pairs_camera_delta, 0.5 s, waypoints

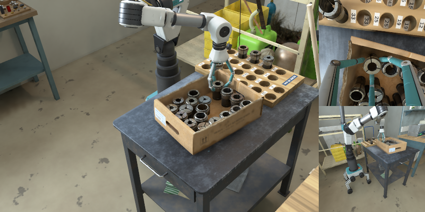R 273 -95 1549, 7 78 62, 31 57 -76, 49, tips 0 -30 198, 27 16 199, -27 16 199. Base. Camera 1771, -8 -78 -62

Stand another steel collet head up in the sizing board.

position x=-3 y=-88 z=-62 rotation rx=-0.5 ry=-4.9 rz=-4.1 grip=-15 thumb thumb_x=+0 thumb_y=+19 thumb_z=-5 index index_x=-25 index_y=-15 index_z=-8 middle middle_x=+25 middle_y=-14 middle_z=-8 | base forward=+0 left=+0 turn_left=+0.0
